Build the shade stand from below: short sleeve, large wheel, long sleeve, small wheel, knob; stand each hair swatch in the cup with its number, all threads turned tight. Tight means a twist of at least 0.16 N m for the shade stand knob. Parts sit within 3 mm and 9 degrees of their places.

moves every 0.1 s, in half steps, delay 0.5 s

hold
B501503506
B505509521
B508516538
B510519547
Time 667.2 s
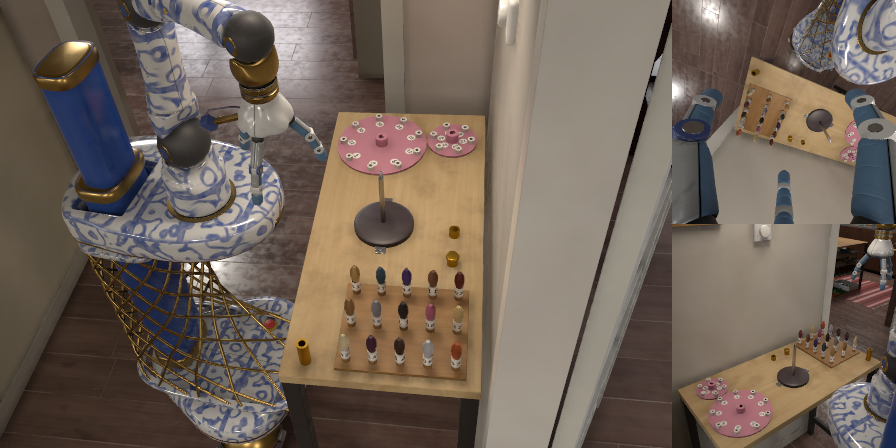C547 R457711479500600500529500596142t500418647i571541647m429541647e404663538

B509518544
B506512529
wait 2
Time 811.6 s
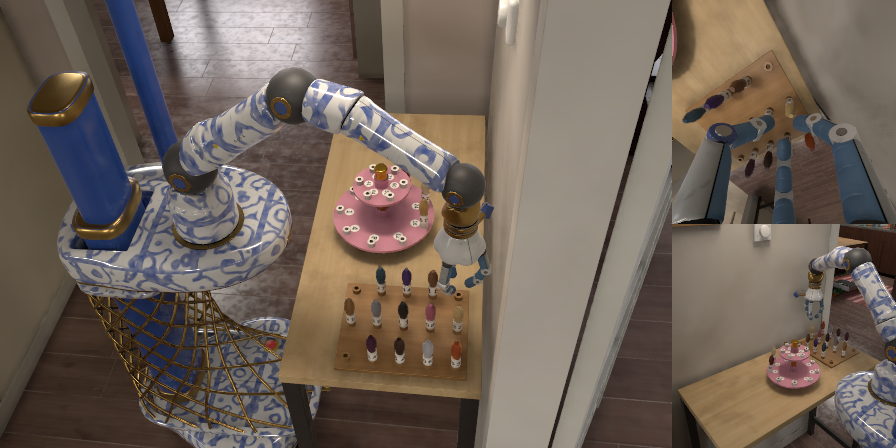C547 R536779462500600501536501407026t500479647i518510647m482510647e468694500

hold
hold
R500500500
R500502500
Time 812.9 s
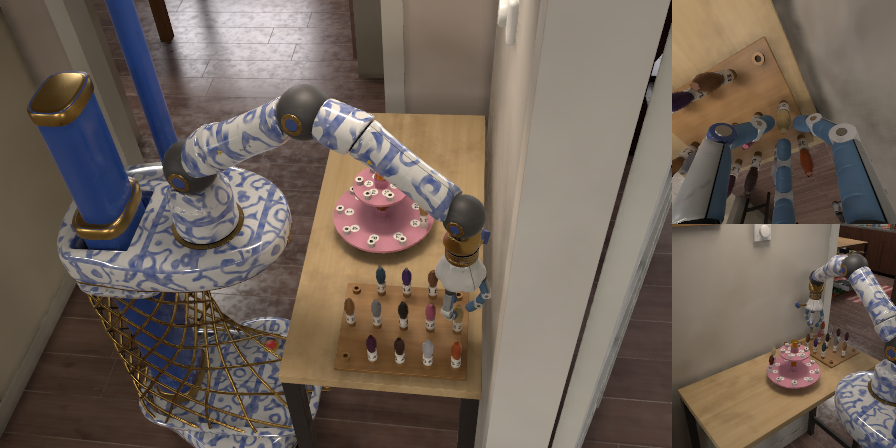C547 R536793460500600500543500410026t500479647i518510647m482510647e472700497

Rt500505497i493496496m507496496
Rt500508495i489493493m511494493
Rt500509495m511494493
R499498501m511494494
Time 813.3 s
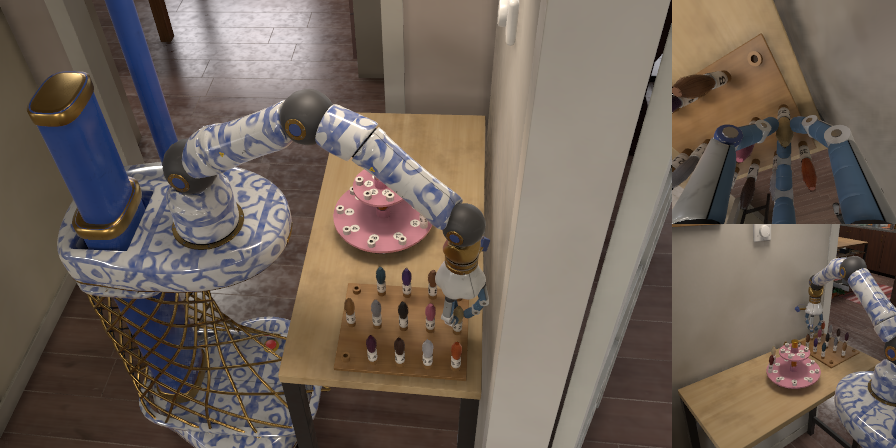C547 R536798460500600500543500410016t500485647i514508647m485509647e473701497

R500486500
R499472501
R489450512500498500500
R480434528500496500500
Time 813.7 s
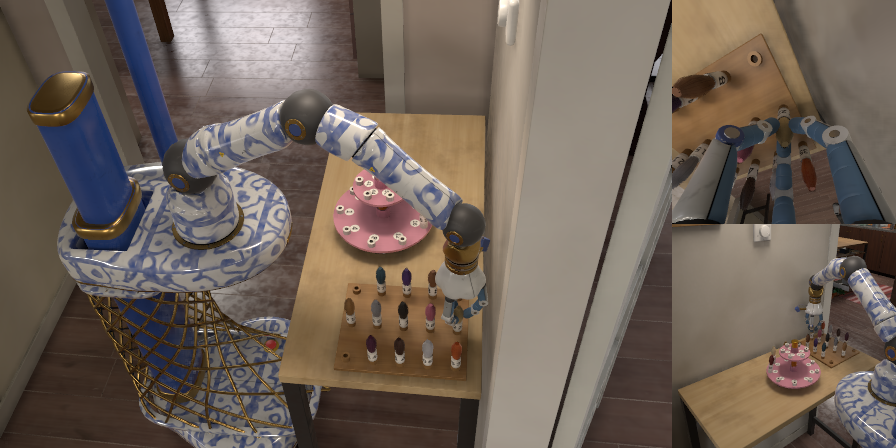C547 R536798460500600500543500410014t500486647i513507647m486508647e473701497

R466430550500494500500
R455436567500492500500
R450444579500492500500
R449450583500492503500
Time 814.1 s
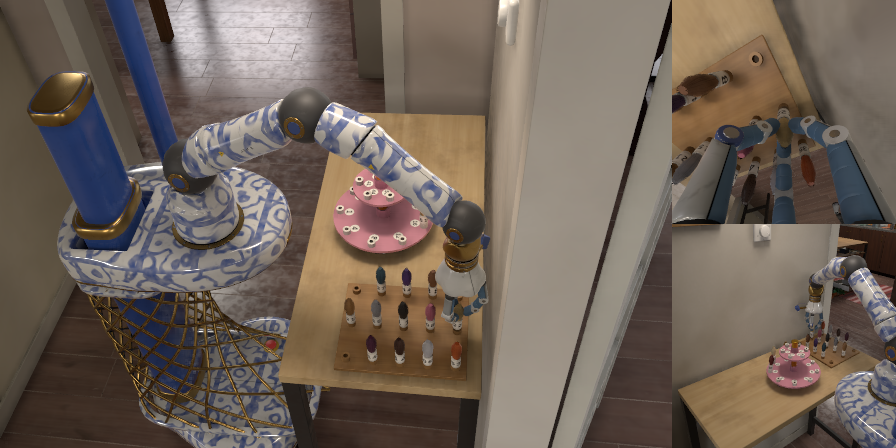C547 R536795460500600500543500410013t500486646i513507647m486508646e472700497

R448456588500494503500
R448460590501494501500
R448464590501492501500
R449468592500492503500
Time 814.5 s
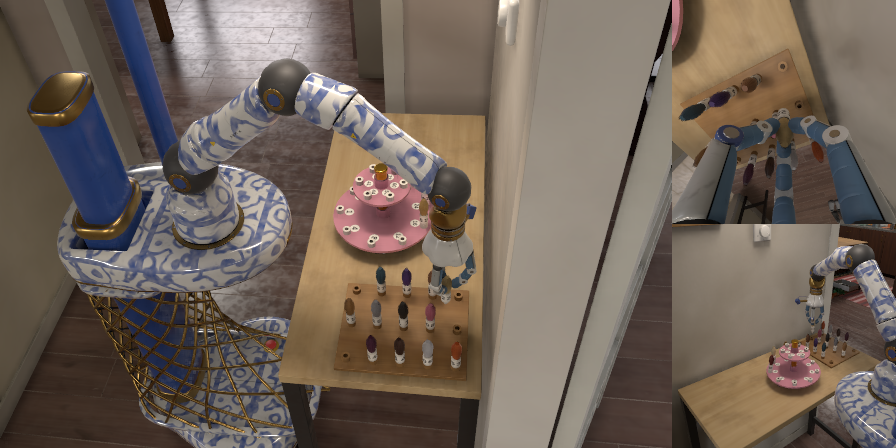C547 R530782469501600500547500411013t500486646i513507647m486508646e463687504

R449470595500492503500
R451472596501492501500
R451476596501494501500
R450478597501494501500
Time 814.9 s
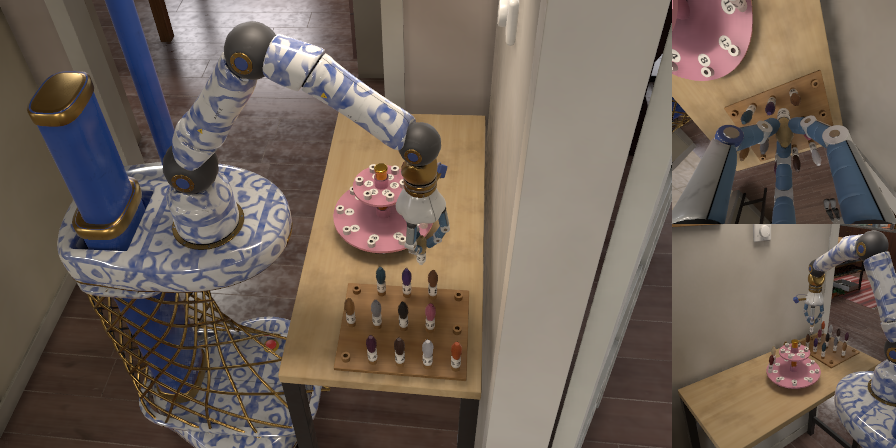C547 R519772487501600500551499414013t500486646i513507647m486508646e450675514

R451480599501492501500
R451484599501492501500
R454490599500492503500
R455494600501492501500
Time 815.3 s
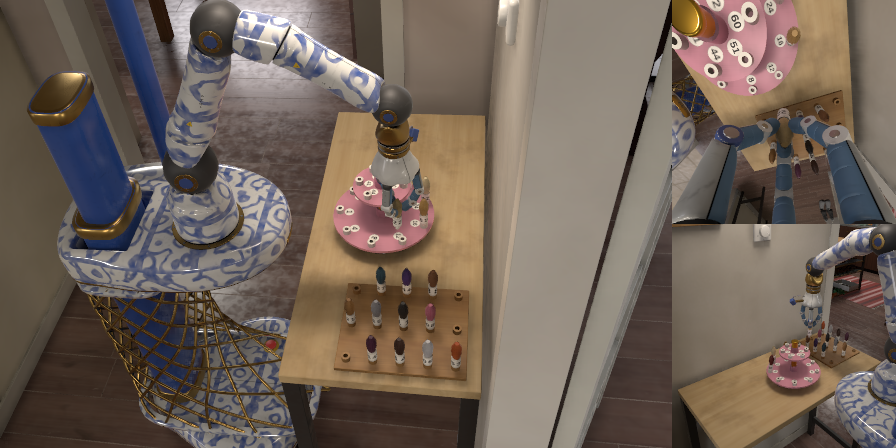C547 R508766506501600500556499417013t500486646i513507647m486508646e436668520

R458504600501492501500
R462518595501494501500i489495494m510494495
R470544581503494503500
R480566560501494501500
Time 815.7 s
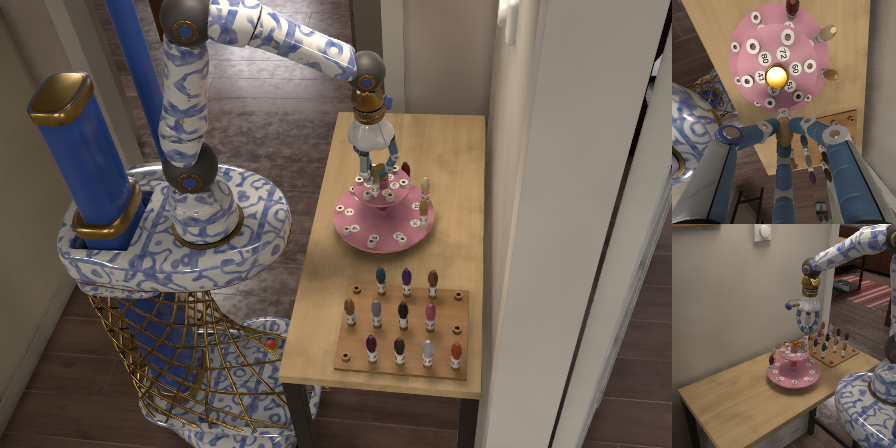C547 R498762527501600500560499420013t500486646i513507647m486508646e424665524

R490582534501494501500
R498582514503494500500
R502564504
R500540500501498499500
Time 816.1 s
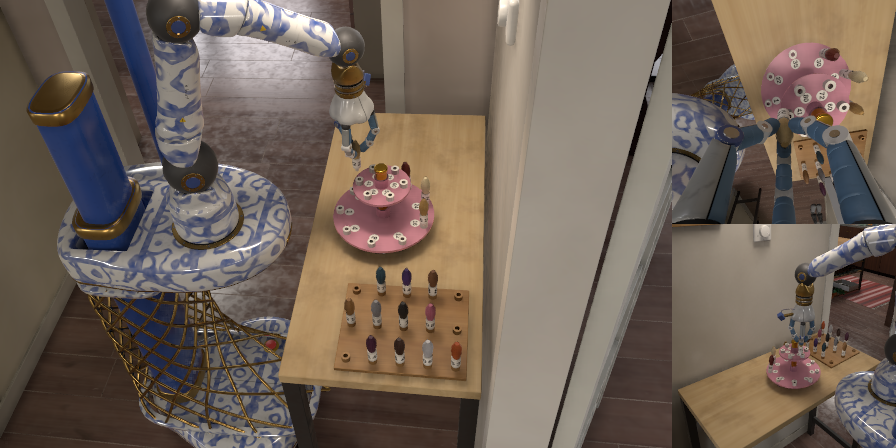C547 R489763547500600499564499424013t500486646i512507647m486508646e420664526

R500518500
hold
hold
hold
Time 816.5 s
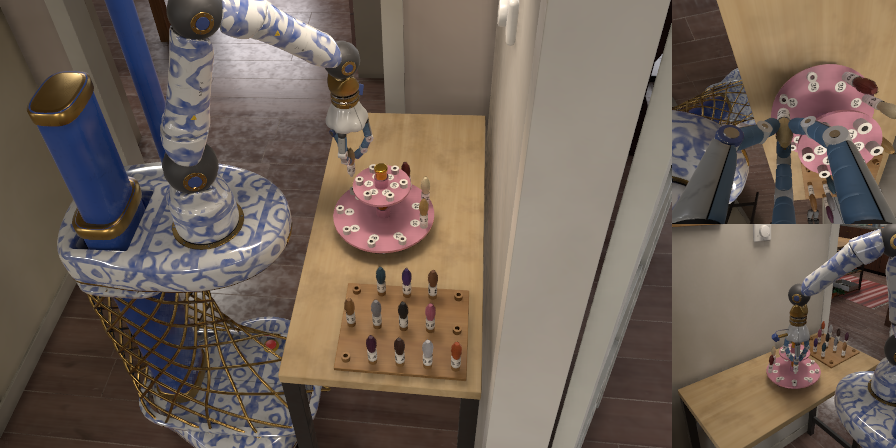C547 R486779556499600500568500426013t500486646i512508646m486508646e428666530

R500506497
R500512497
R501518499
R501518501
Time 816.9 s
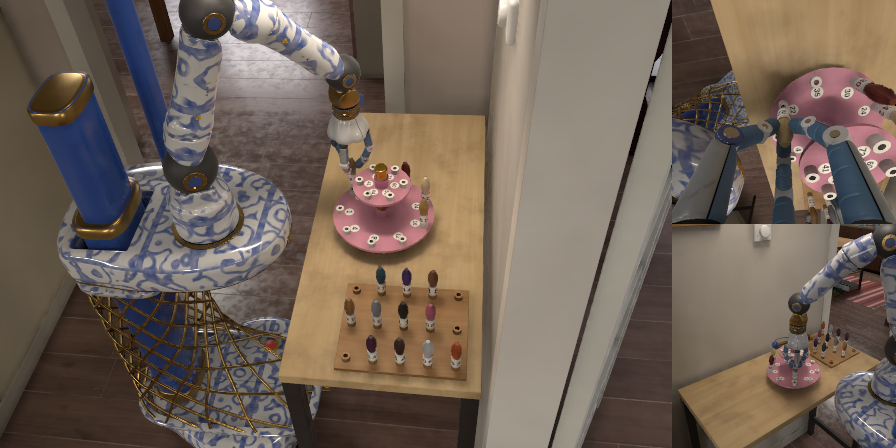C547 R486784556500600500568500427013t500486646i512508646m486508646e432667531

R501518501
R503516503t500506497i492495495m508496496
R501512501t500502499i497498499m503499499
R500506500t500499500i501500500m499500500
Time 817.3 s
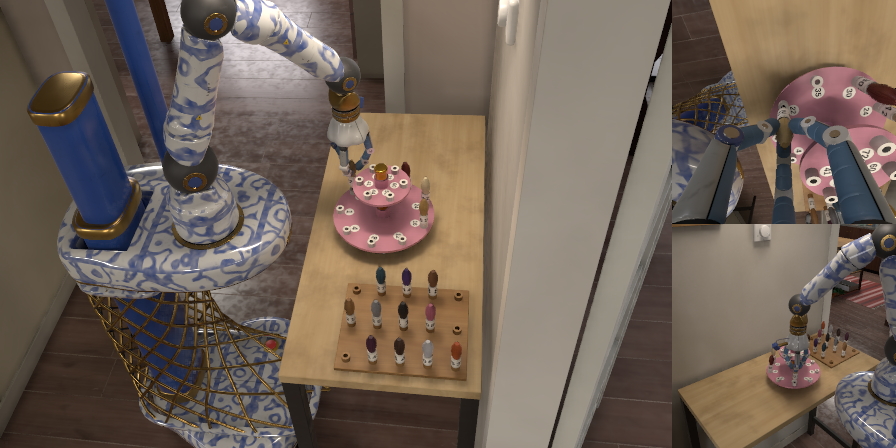C547 R486786556500600500568500427013t500486646i512508646m486508646e432668531

Rt500499500i501501500m499500500
Rt500498500i501501500m498501500
Rt500498500i502501500m498501500
Rt500495500i504503500m496502500
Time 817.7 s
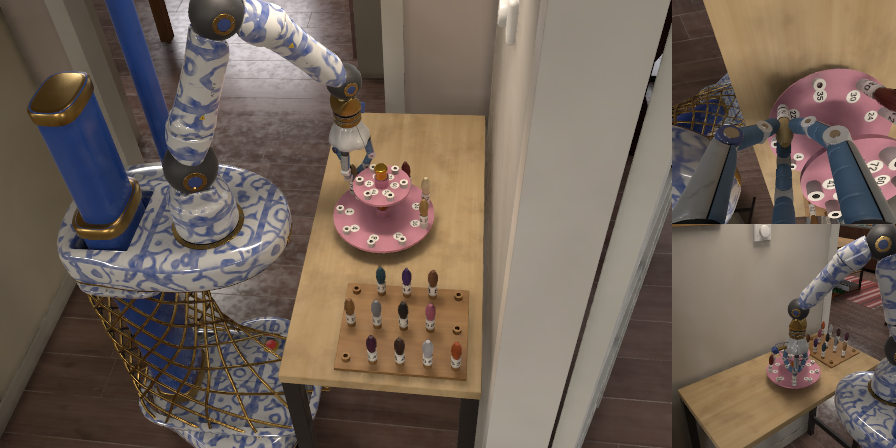C547 R487790556500600500568500427014t500486646i513508646m486508646e435669533

Ri504502500m497502500
Rm499501500
hold
Rt500499500
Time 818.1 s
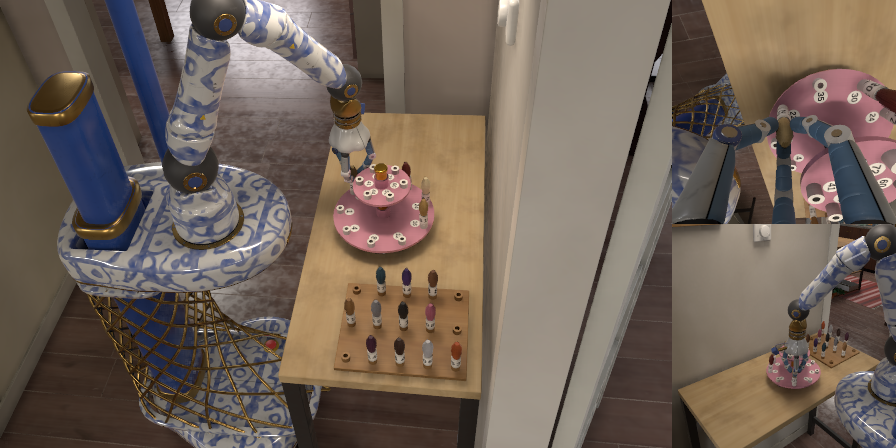C547 R487790556500600500568500427018t500484647i514509647m484509647e436669533

hold
hold
R500492500
R500478500
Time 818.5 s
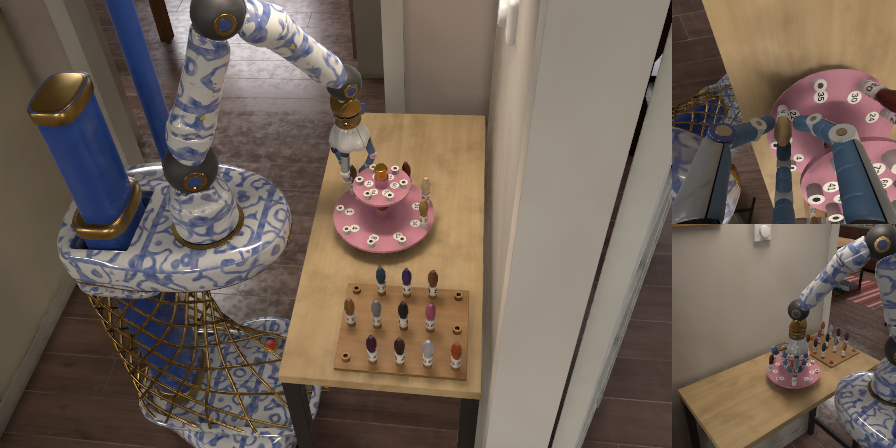C547 R487790556500600500568500427026t500479647i518511647m481511647e436669533

R500456492500498500500
R500436482500494500500
R502426459500492500500
R505430435499492501500
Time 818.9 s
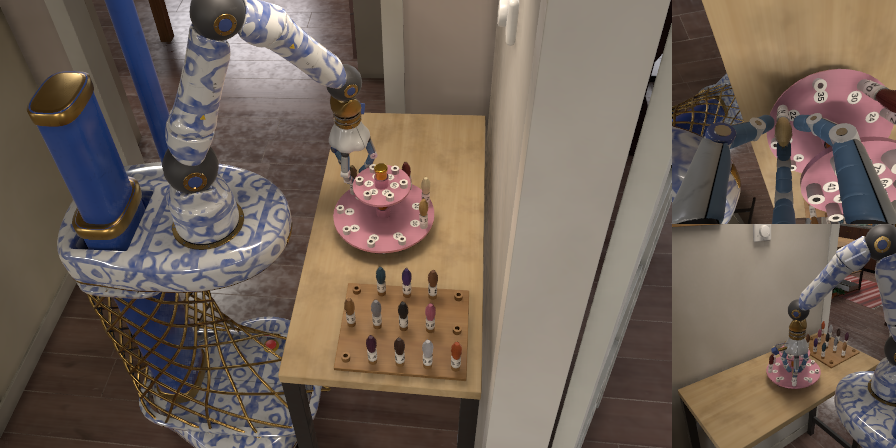C547 R487790556500600500568500427027t500479647i518511647m482510647e436669533

R507444415499492501500
R511462405499492501500
R513476396497492500500
R515488394499492499500
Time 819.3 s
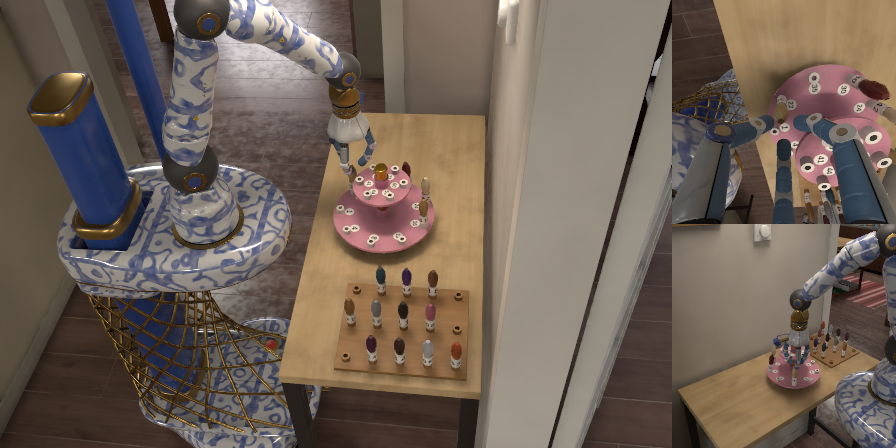C547 R487780554500600500570500429027t500478647i518511647m482510647e430667530

R515496394500492500500
R517500394499492501500
R520504394497492500500
R522508396497492500500
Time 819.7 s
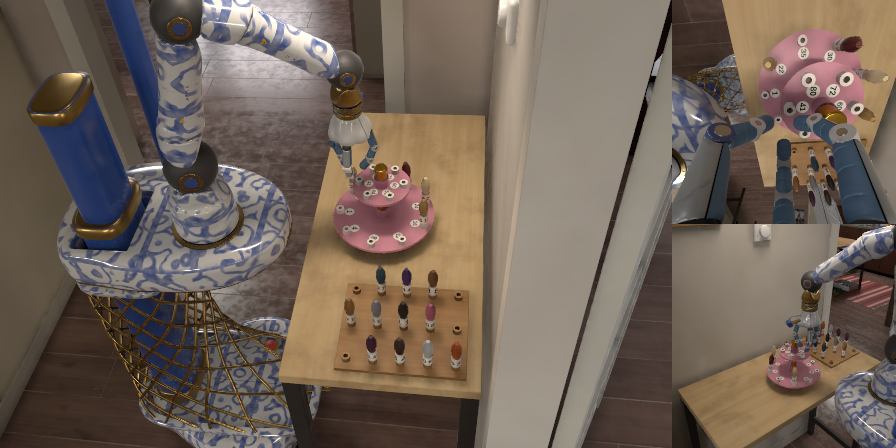C547 R489769536500600501574501433027t500478647i518511647m482510647e421664525

R523512397497492500500
R525514395499492499500
R526514397499492499500
R527514398499492499500
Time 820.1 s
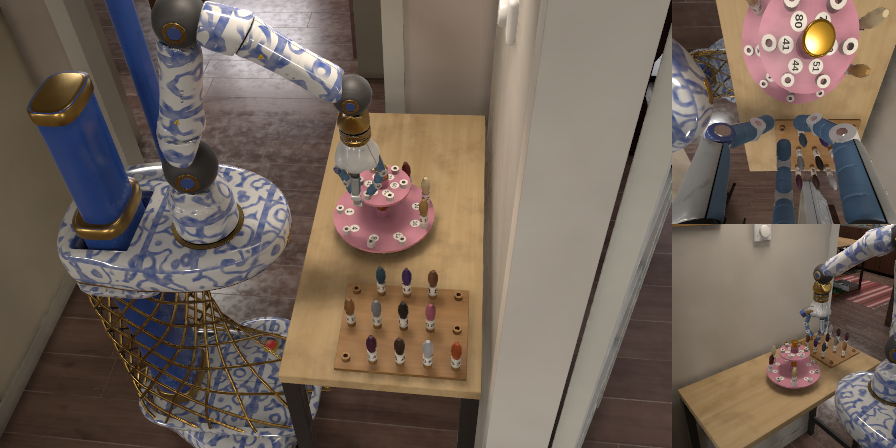C547 R492768513500600501578501438027t500478647i518511647m482510647e422665522

R533516401497492500500
R538518402497492500500
R538526416499492499500
R538534434499494499500
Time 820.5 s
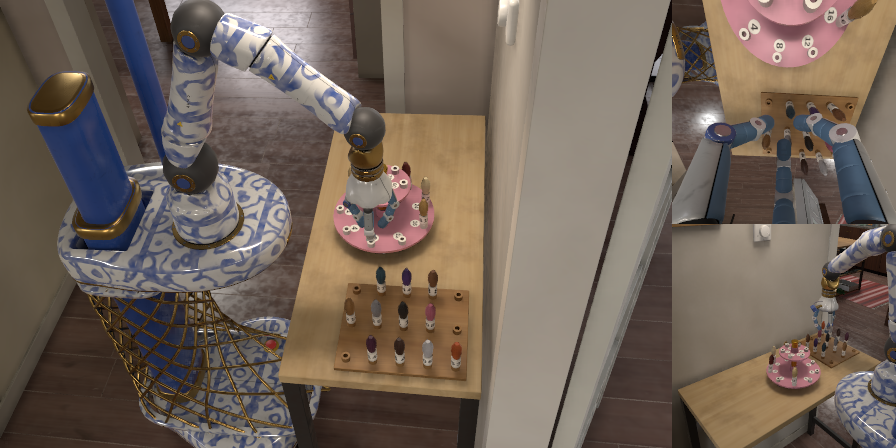C547 R497771492500600501582501443027t500478647i518511647m482510647e430667517

R531550460499494499500
R519564482499494499500
R510560495
R503542500
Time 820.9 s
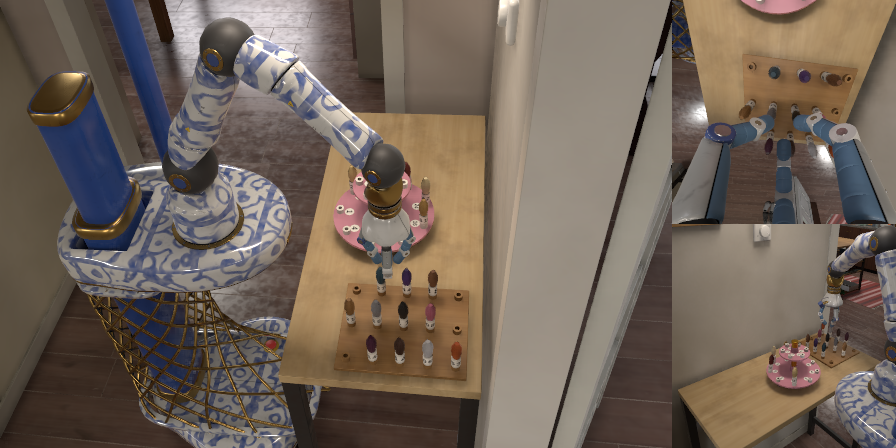C547 R504774471499600500585501448027t500478647i518511647m482510647e442672510

R500522503
R499508501
hold
R500500500
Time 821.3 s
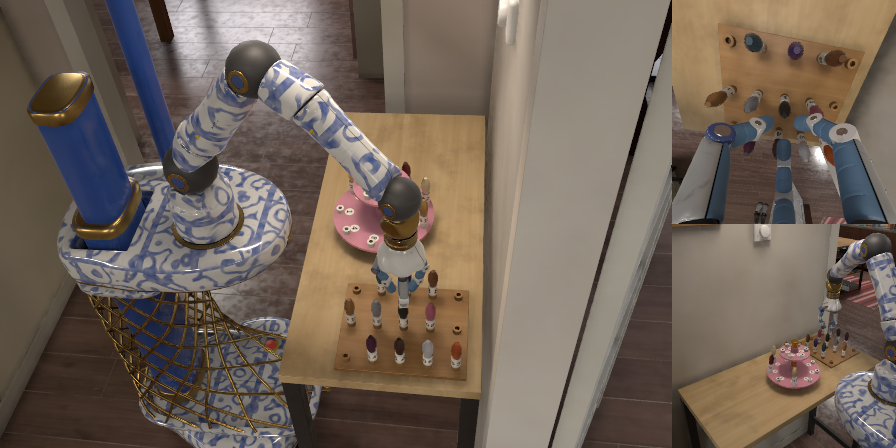C547 R509785463499600500587501451027t500478647i518511647m482510647e452679503

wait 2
R499510501
R499520504
R500530503
R500532500t500503500i497498500m502499500
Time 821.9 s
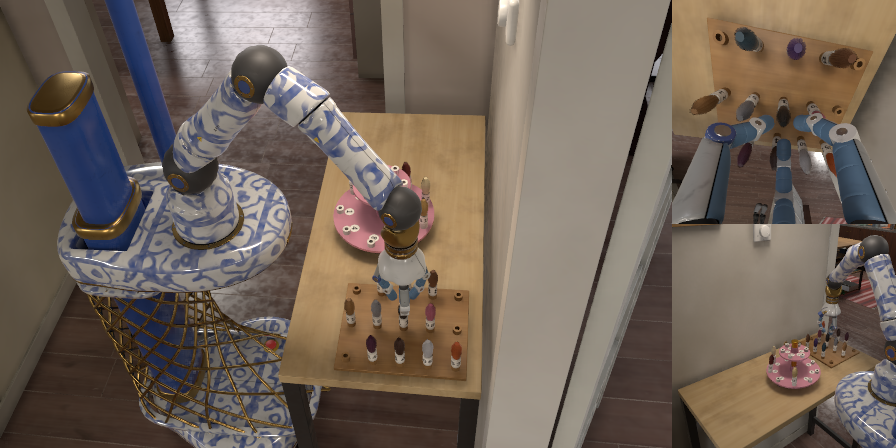C547 R510790463500600500587500451027t500478647i518511647m482510647e455681502

R500528500t500505500i495497500m504498500
R500518500t500505500m504498500
R499510501t500505500i495497500m504497500
Rt500505500i495497500m504497500
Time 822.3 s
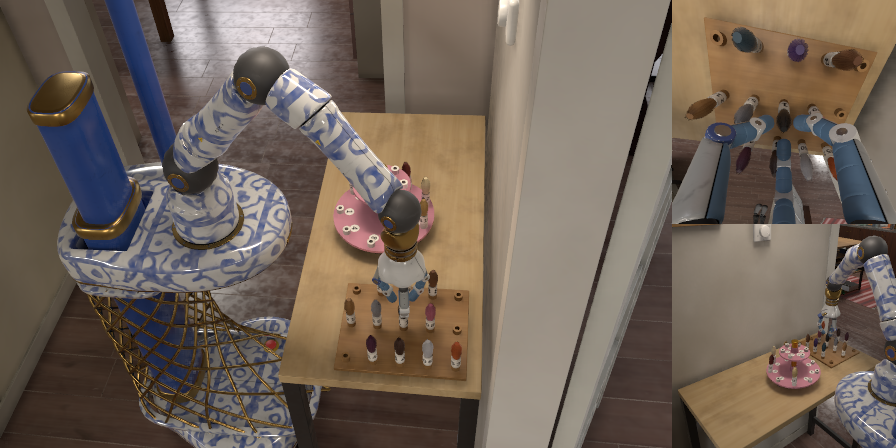C547 R509793464500600500587500451027t500478647i518511647m482510647e456682502

Rt500501499i498499499m501499499
Rt500503498i494497497m505497497
Rt500507496i490494494m510495494
Rt500509496i489493493m512494494
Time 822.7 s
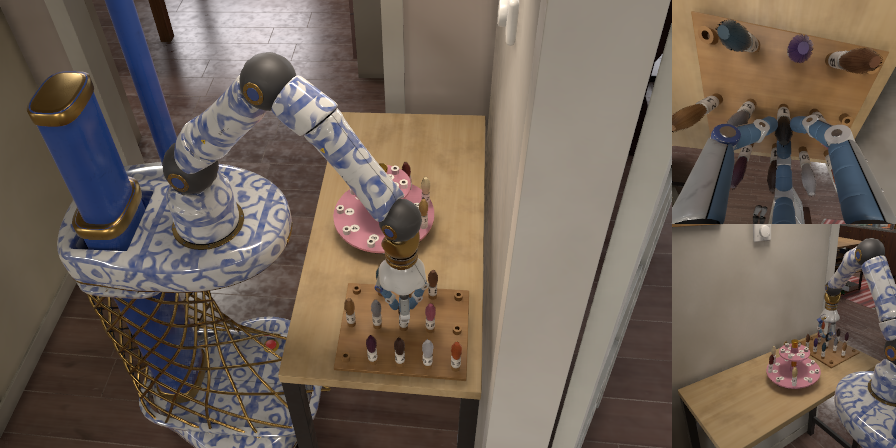C547 R510798464500600500587500451018t500483647i514508647m485509647e458684500

R500498500
R500488500m511494495
R499474501500498500500i489495494
R491452510500496500500
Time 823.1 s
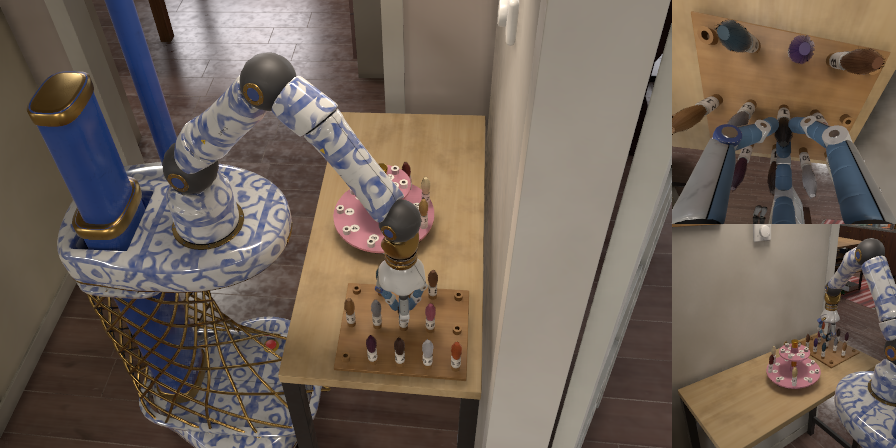C547 R509798464500600500587500451015t500485646i513507647m486508646e458684500

R483436522500492500500
R468430544500490500500
R456436560501488501500
R448448572501488501500
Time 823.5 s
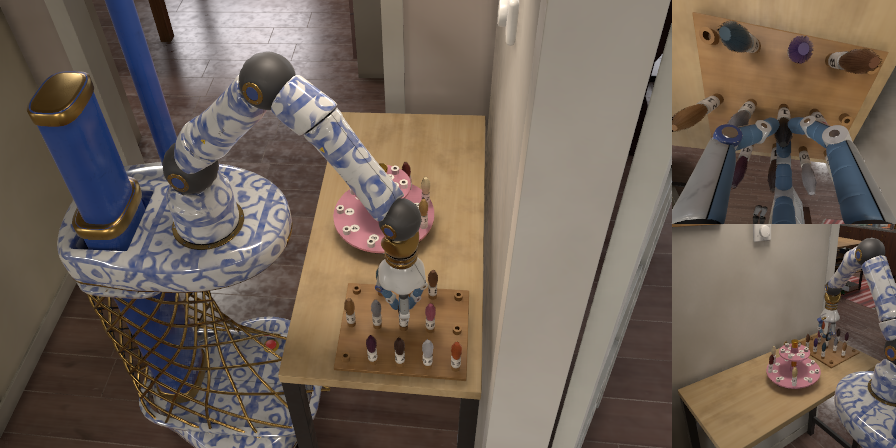C547 R509796464500600500587500452013t500485646i512507646m487508646e458684500

R447460579501486501500
R448470585501486501500
R446478589500488503500
R448486590500488503500
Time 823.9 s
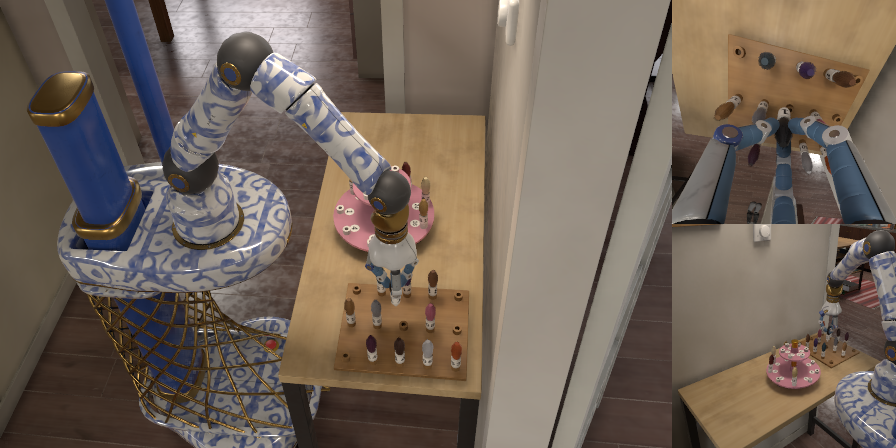C547 R505784470500600500590499457013t500485646i512507646m486508646e449677505

R451494593501488501500
R455498594501488501500
R458502597501486501500
R461506600501486501500
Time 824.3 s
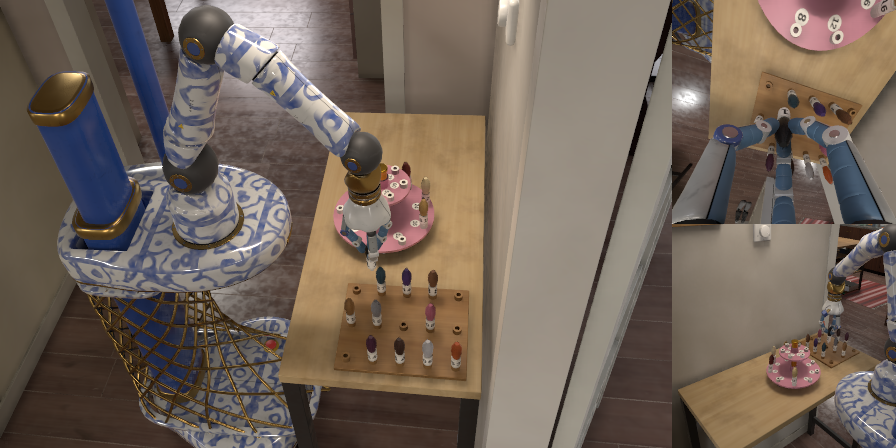C547 R493776487500600500594500466013t500485646i512507646m486508646e434668514

R465506601501488501500
R473504602501488501500
R481504601503488500500
R496502591503488500500
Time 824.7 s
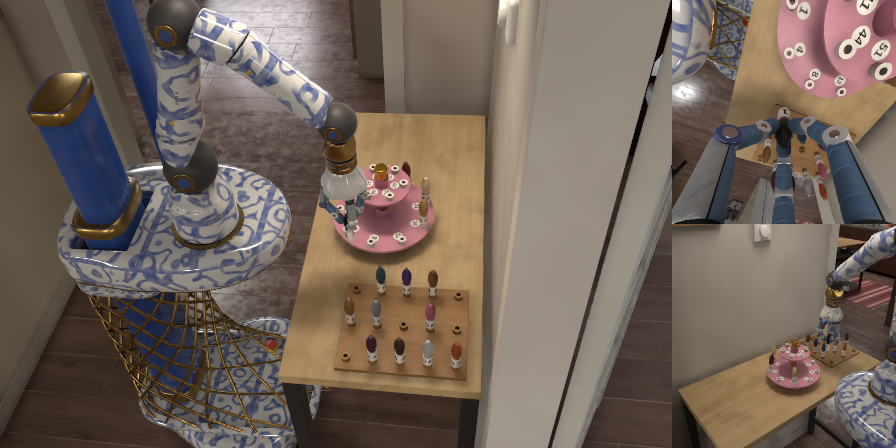C547 R483775507500600499597500474013t500485646i512507646m486508646e420664520

R508504575501490501500i490494495m511494494
R515520549501492501500
R513536525503494500500
R506538508503496500500
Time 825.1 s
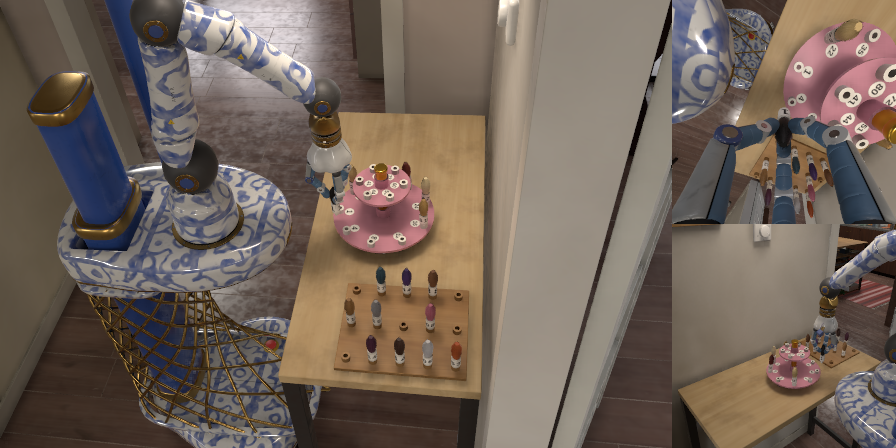C547 R476776528500600499599500484013t500485646i512507646m486508646e413663523

R501530501
R500516500
R501506499
hold
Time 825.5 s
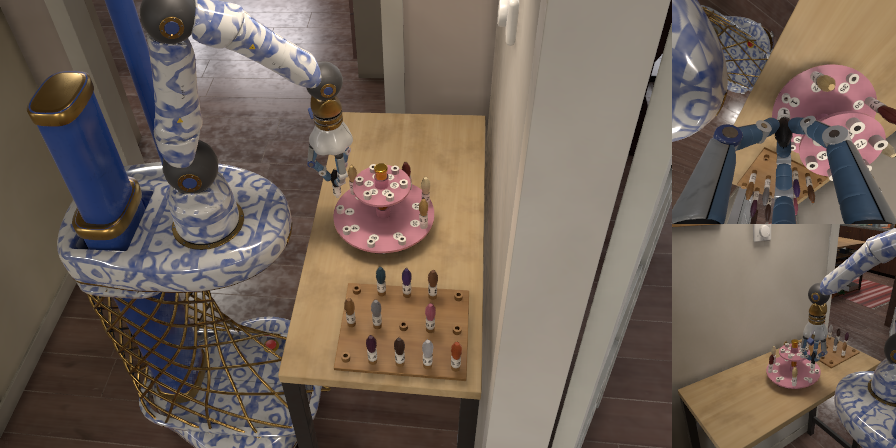C547 R478779541500600499600500490014t500485646i512507647m487508646e417664525

R500500500
hold
hold
R499504501
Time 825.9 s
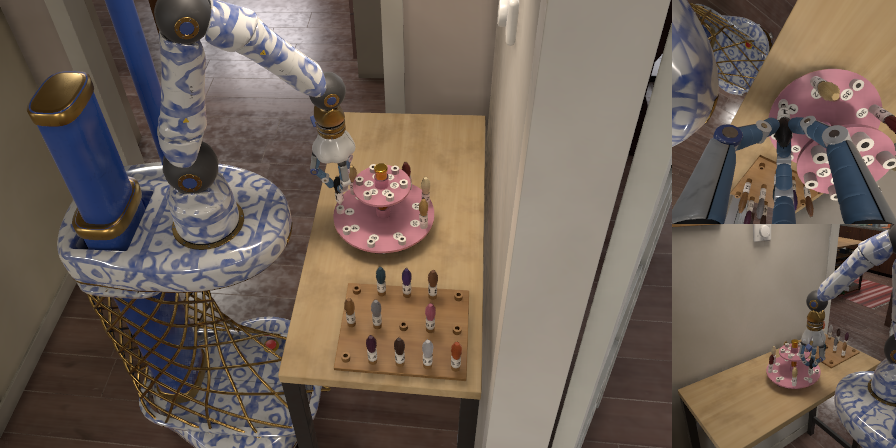C547 R478784541500600500600500492014t500485646i512507647m487508646e423665526

R497512500
R497516500
R500518500
R500518503
R500516503t500506498i492496496m508495496
R499512501t500502499i497498499m503498499
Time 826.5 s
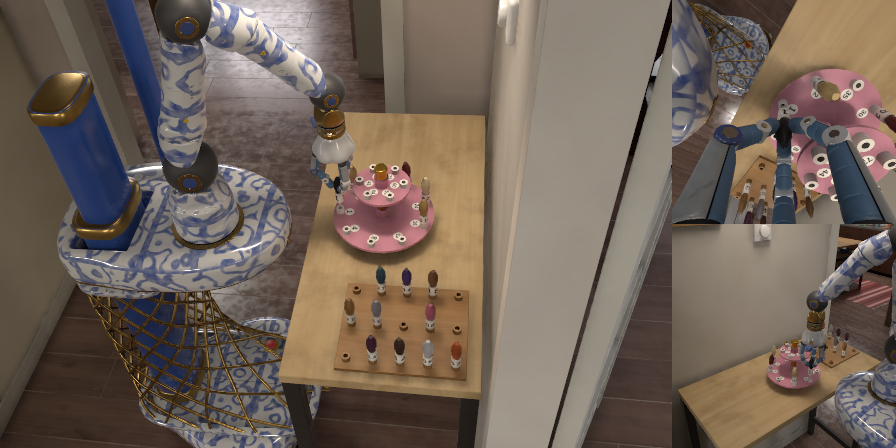C547 R478784541500600500600500492014t500485646i512507647m487508646e423665526

R500508500t500499500i501500500m499500500
Rt500499500i501501500m499501500
Rt500498500i501501500m499501500
Rt500498500i502501500m498501500
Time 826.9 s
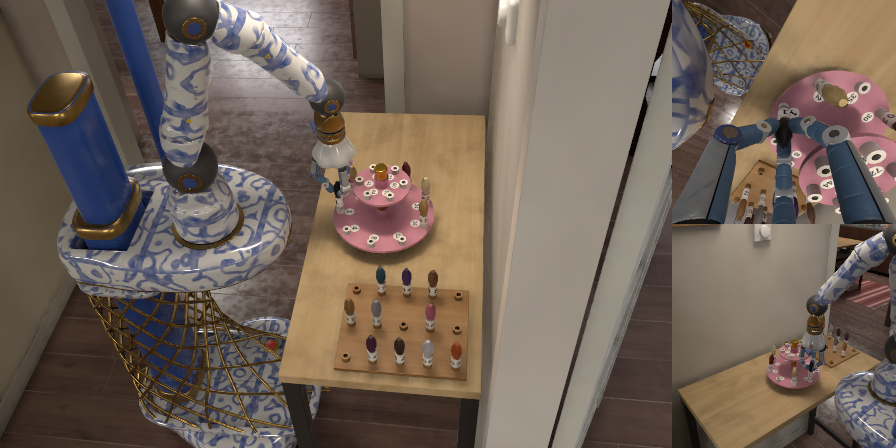C547 R478788542500600500600500492014t500485646i512507647m487508646e426665526

Rt500496500i503502500m497502500
Ri504503500
hold
Rt500499500
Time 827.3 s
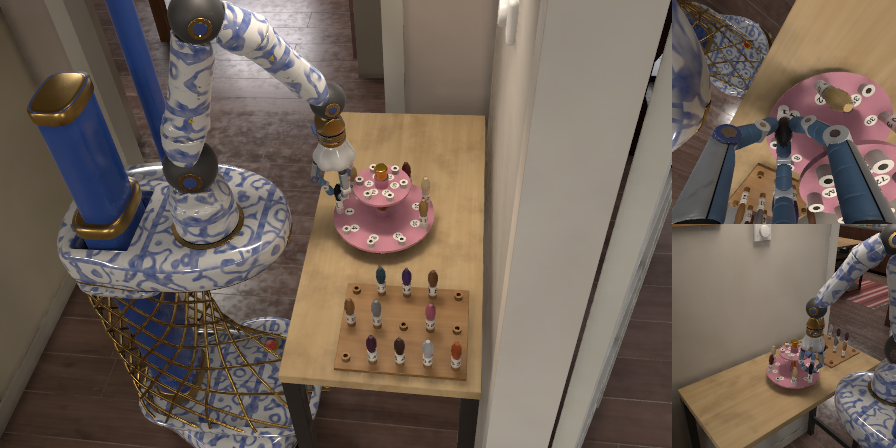C547 R478790542500600500600500492017t500484647i514508647m485508647e428666526

hold
hold
R499488499
R501472496500498500500
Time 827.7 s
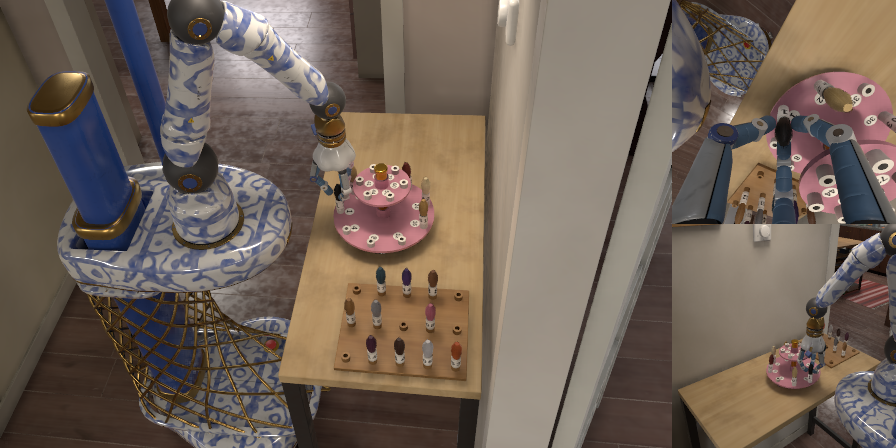C547 R478790542500600500600500492023t500480647i517509647m483510647e428666526

R508454483500494500500
R515442462500490500500
R525446436500486500500
R531460415500484500500
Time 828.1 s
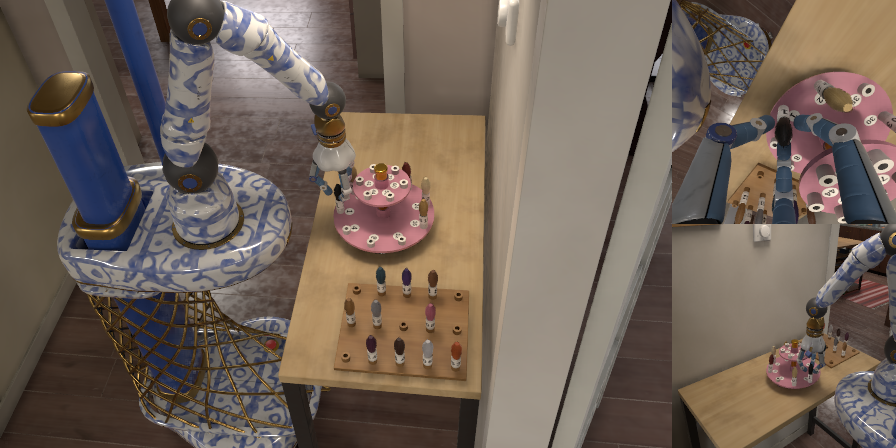C547 R478790542500600500600500492026t500479647i518511647m482511647e428666526

R535478402499482501500
R535490399497482500500
R533498398497482500500
R532504396499484499500
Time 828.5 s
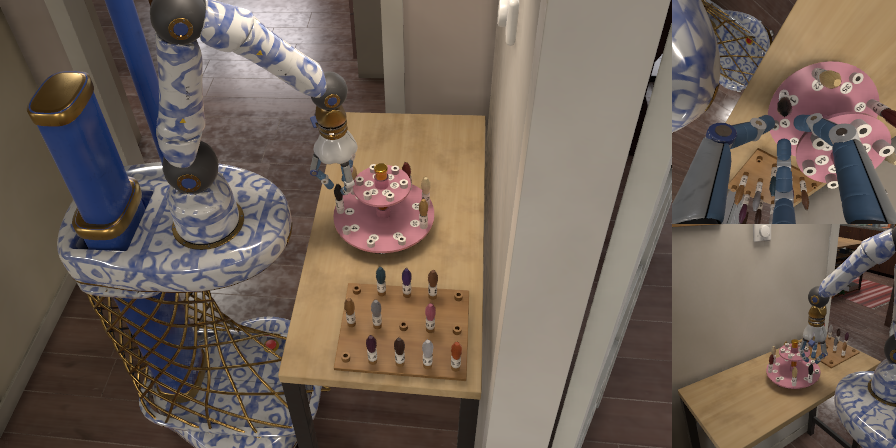C547 R480780536500600500600500497026t500479647i518511647m482511647e421664525

R532508396499484499500
R532510396497484500500
R530512398497482500500
R529514397499482499500
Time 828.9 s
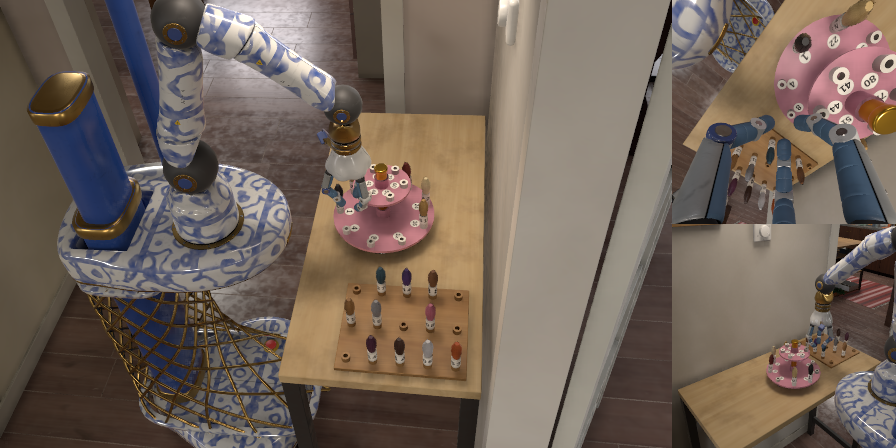C547 R487775516500600501600500510026t500479647i518511647m482511647e422664521

R529512397499484499500
R529512397499484499500
R529512397499484499500
R526510397499484499500
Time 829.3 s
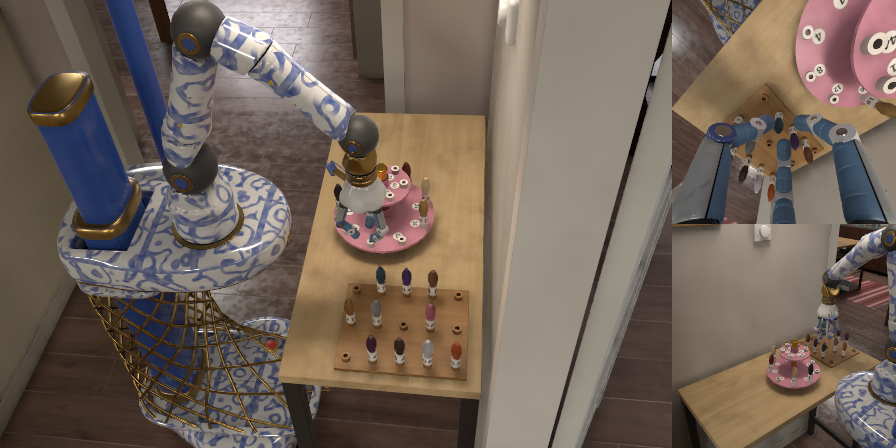C547 R494777495499600501598501522026t500479647i518511647m482511647e431667516

R526506397499482499500
R523504400499482499500
R520506410499486499500
R513508426499488499500
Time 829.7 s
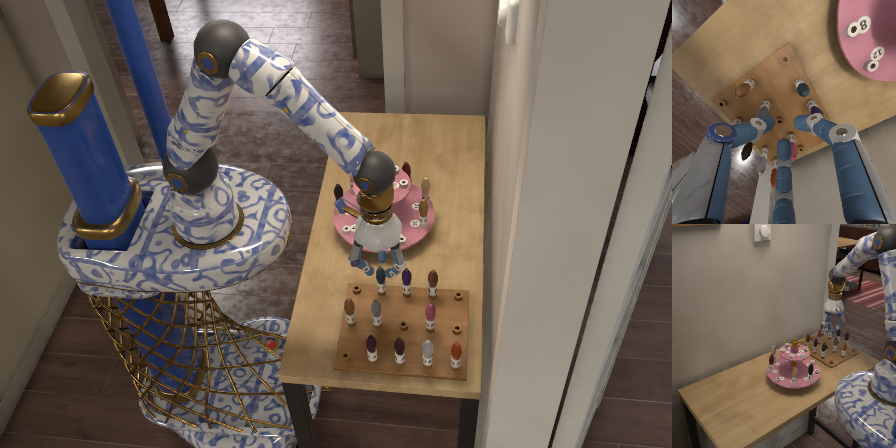C547 R500779473499600501594500534026t500479647i518511647m482511647e440672507

R505524453497490500500
R502540477497492500500
R501540493499494499500
R500532500
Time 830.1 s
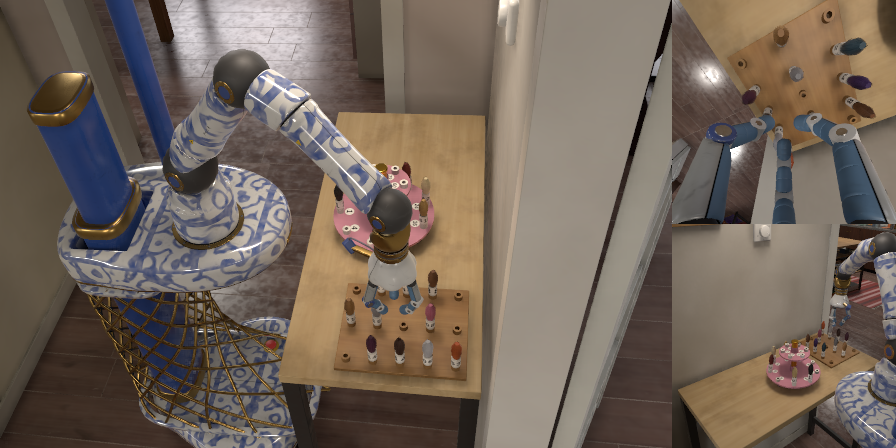C547 R505781451499600501589500545026t500479647i518511647m482511647e448679496

R499518501
hold
R500500500
hold
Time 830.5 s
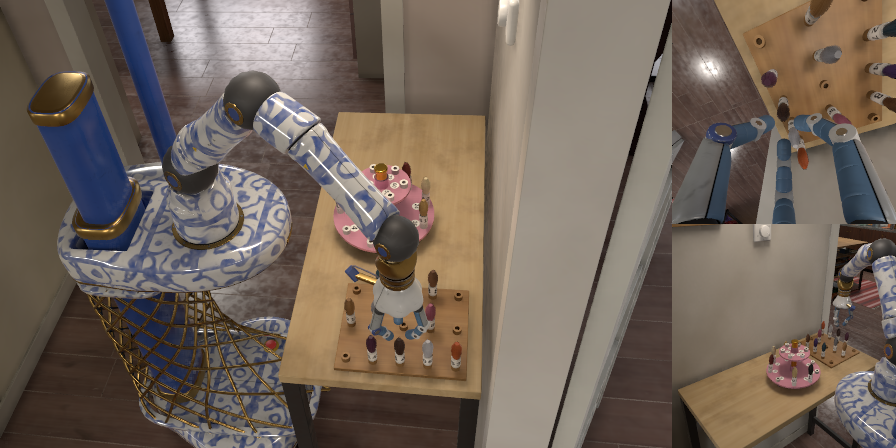C547 R506787443499600500586501551026t500479647i518511647m482511647e452685489

hold
R500510500
R499522501
R499532501
R499532501t500503500i497498500m503498500
R500528500t500505500i495497500m505497500
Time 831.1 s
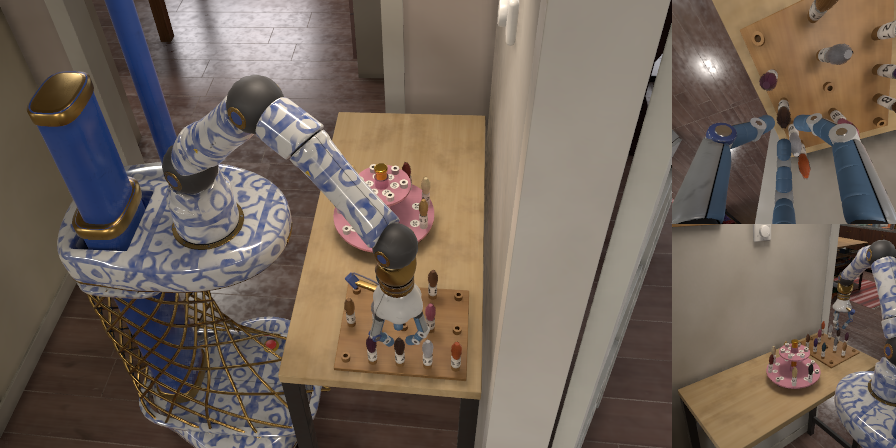C547 R506790443500600500585500552026t500479647i518511647m482511647e453686488

R500520500t500505500i495497500
Rt500505500i494497499m505497500
Rt500505500i494496499m505497500
R500500500t500503499i496497498m504498498
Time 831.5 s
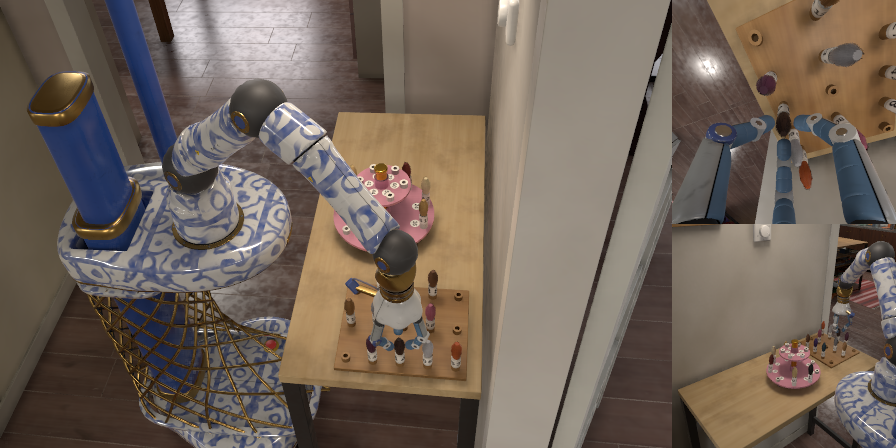C547 R506795443500600500585500552026t500479647i518511647m482511647e454687487

Rt500505497i492495495m508495495
Rt500509494i488493492m512493492
Rt500509495i488493493m511494493
R500498500i489494494
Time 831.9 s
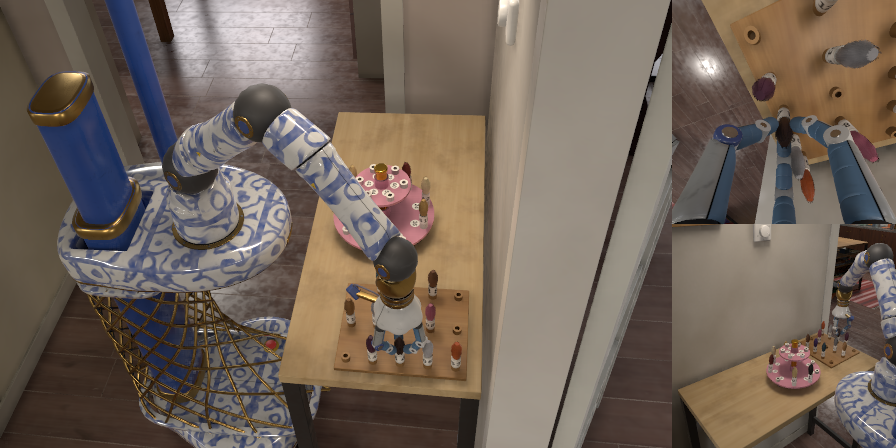C547 R506798443500600500585500552016t500484647i514508647m486508647e456689486

R500488500t500508496
R499474501
R496452513
R496434529500498500500
R491430554500496500500
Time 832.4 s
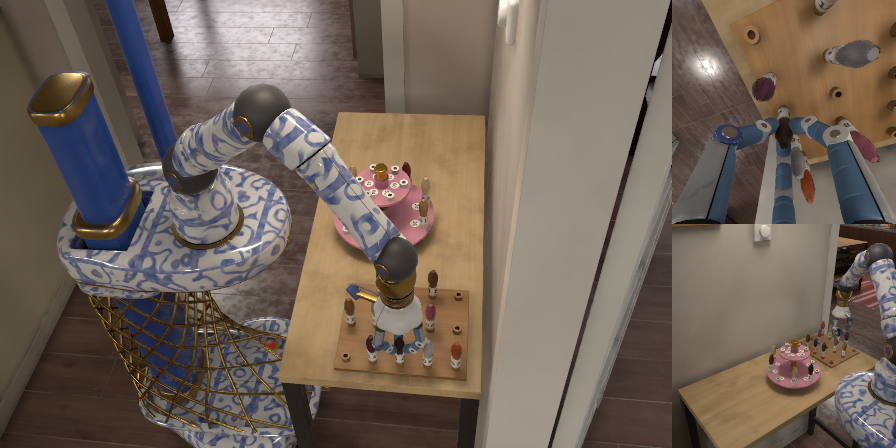C547 R506798443500600500585500552014t500485646i513507646m487507646e456689486

R485438576
R479452589500498500500
R476464595501496501500
R475474599501496501500
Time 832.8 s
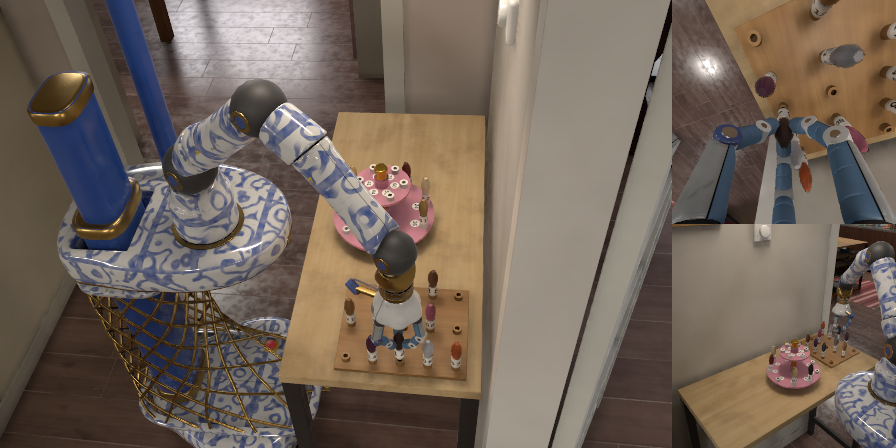C547 R506793444500600500586500552014t500485646i513508646m487507646e454687488

R474480600
R473486602501498501500
R473490602501496501500
R473494602501496501500
